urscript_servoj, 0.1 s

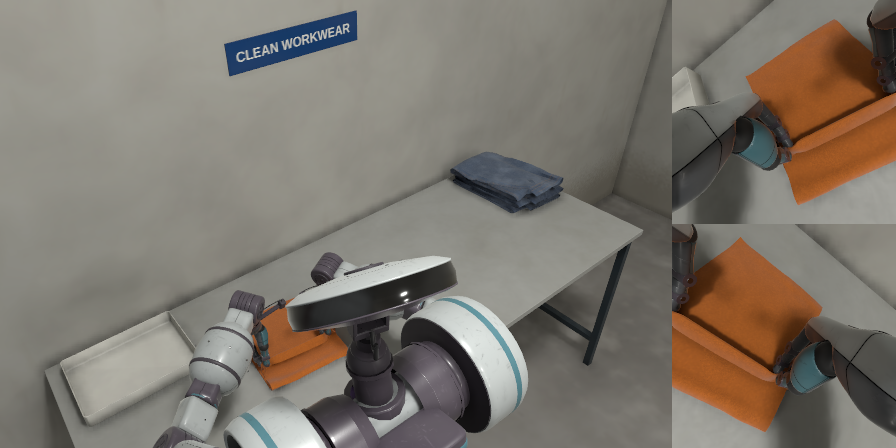R joints 43 39 -35 92 41 -88 30, 668 -298 842, -41 -1 -91, 91 -5 -40, 0, tips 21 47 153, 34 62 155, 6 65 153. L joints 57 12 -57 81 35 -89 49, 677 -77 843, -41 -1 -91, -91 6 41, 0, tips 20 -47 154, 31 -66 154, 6 -64 154. Torso joints 550. Base. Camera -426 368 2176, 68 -45 -58, -58 -81 -4
servoj([0.7548, 0.6777, -0.6124, 1.5973, 0.7092, -1.5312, 0.5201]) # right
rq_move(255) # right
set_thumb([0.021, 0.047, 0.153]) # right
set_index([0.034, 0.062, 0.155]) # right
set_middle([0.006, 0.065, 0.153]) # right
servoj([0.9935, 0.2146, -0.9919, 1.4192, 0.6176, -1.5614, 0.8514]) # left
rq_move(255) # left
set_thumb([0.020, -0.047, 0.154]) # left
set_index([0.031, -0.066, 0.154]) # left
set_middle([0.006, -0.064, 0.154]) # left
set_torso([0.550])
set_base([0.000, 0.000, 0.0000])

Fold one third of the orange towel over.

servoj([0.7589, 0.6721, -0.6174, 1.5829, 0.7068, -1.5321, 0.5153]) # right
set_thumb([0.024, 0.076, 0.141]) # right
set_index([0.028, 0.044, 0.146]) # right
set_middle([0.006, 0.058, 0.150]) # right
servoj([0.9927, 0.2117, -0.9920, 1.4063, 0.6170, -1.5515, 0.8443]) # left
set_thumb([0.025, -0.078, 0.141]) # left
set_index([0.029, -0.049, 0.146]) # left
set_middle([0.007, -0.056, 0.150]) # left
set_base([0.000, 0.000, 0.0001])
